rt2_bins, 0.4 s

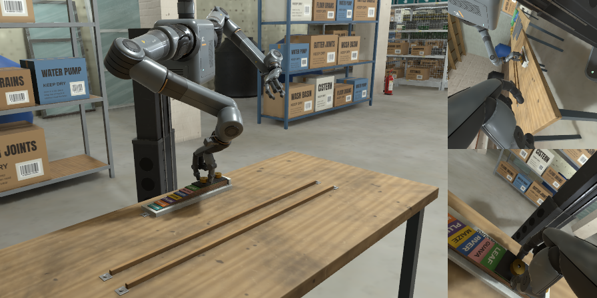R 200 -360 59, -1 -1 -100, -82 57 0, 17, tips 17 23 124, 26 70 125, 6 44 75, -13 41 67. L 384 301 218, 47 -26 -84, 35 93 -9, 36, tips 17 -10 113, 27 -82 114, 6 -44 74, -13 -40 66. Base. Camera 531 -1569 525, -21 94 -28, 98 21 -2

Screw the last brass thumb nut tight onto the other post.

0 130 127 129 128 128 128 229 128 130 128 128 125 128 128 128 128 128 128 128 128 128 128 128 128 128 157 128 128 128 128 128 128 128 128 128 128 128 128 128 128 128
